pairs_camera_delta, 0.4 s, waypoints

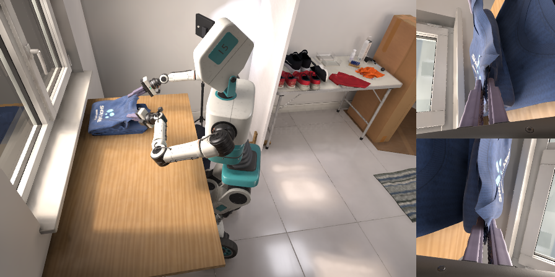R -515 -278 1848, -89 44 12, -40 -61 -68, 8. L -476 -132 1693, -82 -10 57, 40 61 68, 8. Base. Camera 1951, 5 -73 -68

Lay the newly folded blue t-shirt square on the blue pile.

R: position x=+21 y=+13 z=+18 rotation rx=+0.5 ry=+0.9 rz=-0.7 grip=-8 | L: position x=+21 y=+13 z=+18 rotation rx=+0.1 ry=+0.9 rz=-0.9 grip=-3 | base forward=+0 left=+0 turn_left=+0.0
